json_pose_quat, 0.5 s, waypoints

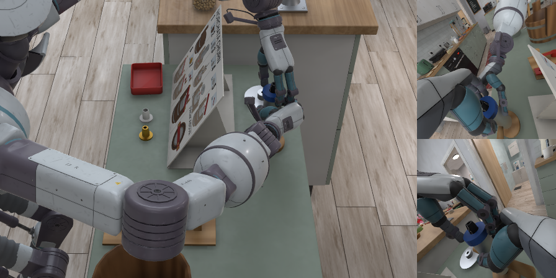R 800 81 898, -17 86 -49, 98 20 1, 41, tips 23 26 153, 30 87 154, 6 88 154. L 795 83 958, 1 0 -100, -39 92 -1, 65, tips 22 -15 153, 30 -100 155, 6 -100 154. Base. Camera 535 -1176 2013, 5 72 -70, 100 -7 0
{"right": {"position": [0.800, 0.081, 0.898], "rotation": [0.389, -0.541, -0.671, -0.324], "gripper": 0.041, "thumb": [0.023, 0.026, 0.153], "index": [0.030, 0.087, 0.154], "middle": [0.006, 0.088, 0.154]}, "left": {"position": [0.795, 0.083, 0.958], "rotation": [0.005, -0.196, 0.981, -0.002], "gripper": 0.065, "thumb": [0.022, -0.015, 0.153], "index": [0.030, -0.100, 0.155], "middle": [0.006, -0.100, 0.154]}, "base": [0.000, 0.000, 0.000]}

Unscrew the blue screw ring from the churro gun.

{"right": {"position": [0.800, 0.081, 0.889], "rotation": [0.392, -0.544, -0.670, -0.318], "gripper": 0.026, "thumb": [0.027, 0.075, 0.133], "index": [0.029, 0.054, 0.142], "middle": [0.007, 0.070, 0.148]}, "left": {"position": [0.795, 0.086, 0.956], "rotation": [0.002, 0.257, 0.966, -0.004], "gripper": 0.064, "thumb": [0.022, -0.016, 0.153], "middle": [0.006, -0.101, 0.154]}}
